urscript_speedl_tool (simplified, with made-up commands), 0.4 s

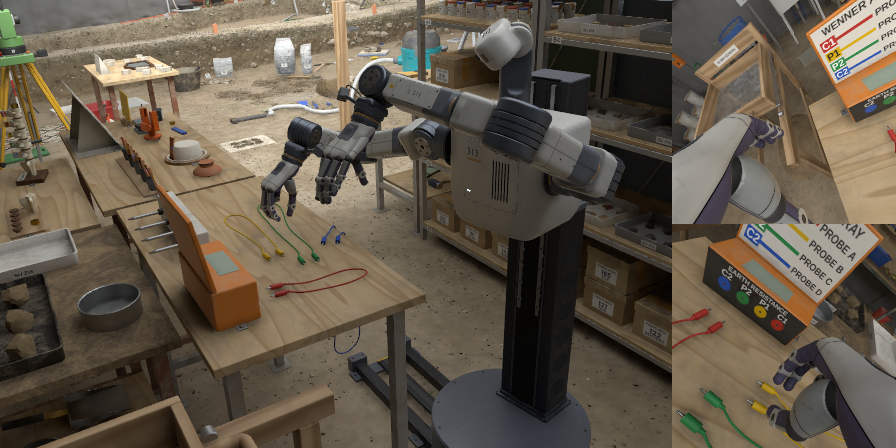R -188 674 1550, 3 100 -4, -84 1 -54, 24, tips 15 27 124, 24 66 125, 6 67 125, -10 40 66, -22 39 59. L -20 491 1246, 0 100 0, 78 0 63, 96, tips 15 12 123, 21 -106 124, 4 -106 125, -13 -107 122, -28 -104 102. Base. Camera 1600, -3 42 91, 100 7 0

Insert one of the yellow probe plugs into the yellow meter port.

right: speedl(in_tool([-0.052, 0.070, 0.129, -0.01, 0.05, 0.07]), a=5)
right: rq_move(192)
right: set_thumb([-0.002, -0.017, 0.006])
right: set_index([0.000, 0.010, 0.002])
right: set_middle([0.000, 0.007, 0.005])
right: set_ring([0.000, 0.000, 0.002])
right: set_little([0.000, 0.001, 0.003])
left: speedl(in_tool([0.000, 0.000, 0.000, 0.00, 0.00, 0.00]), a=5)
left: rq_move(0)
left: set_thumb([0.000, 0.000, 0.000])
left: set_index([0.000, 0.000, 0.000])
left: set_middle([0.000, 0.000, 0.000])
left: set_ring([0.000, 0.000, 0.000])
left: set_little([0.000, 0.000, 0.000])
set_base([0.000, 0.000, 0.000])
